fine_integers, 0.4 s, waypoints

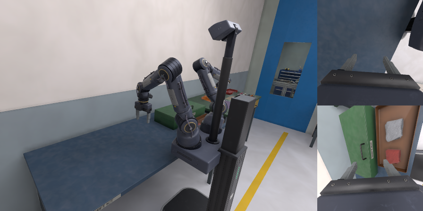R 270 -438 1109, 57 0 -82, -82 0 -57, 80. L 353 283 1052, 0 0 -100, -98 -17 0, 80. Base. Camera -434 960 1523, 65 -68 -33, -71 -71 6
27035,-43794,110948,-18718,18778,-5910,7953,35292,28334,105158,24043,-20184,-42,7975,0,0,0

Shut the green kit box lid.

26824,-43795,111008,-18713,18770,-5923,7953,35090,28326,105227,24044,-20181,-31,7975,-10158,-2,0
